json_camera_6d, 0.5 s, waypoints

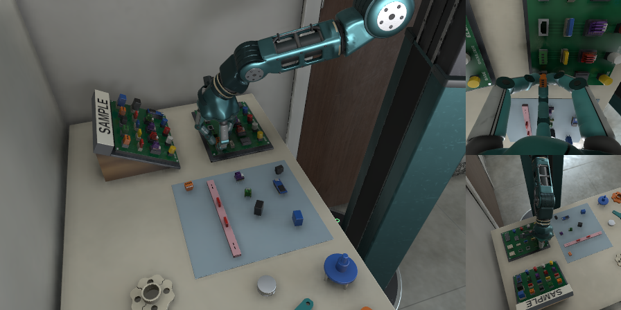R -35 -36 887, -2 71 70, 98 16 -14, 10, tips 0 -14 151, 11 6 152, -11 6 152. Base. Camera 1370, 0 -74 -67
{"arm": {"position": [-0.035, -0.036, 0.887], "rotation": [0.212, -0.681, 0.701, 0.977, 0.160, -0.140], "gripper": 0.010, "thumb": [0.000, -0.014, 0.151], "index": [0.011, 0.006, 0.152], "middle": [-0.011, 0.006, 0.152]}, "base": [0.000, 0.000, 0.000]}

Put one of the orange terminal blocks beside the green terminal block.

{"arm": {"position": [-0.035, -0.039, 0.884], "rotation": [0.212, -0.681, 0.701, 0.977, 0.158, -0.141], "gripper": 0.000, "thumb": [0.000, -0.007, 0.148], "index": [0.006, 0.000, 0.149], "middle": [-0.010, 0.003, 0.151]}, "base": [0.001, 0.000, 0.000]}
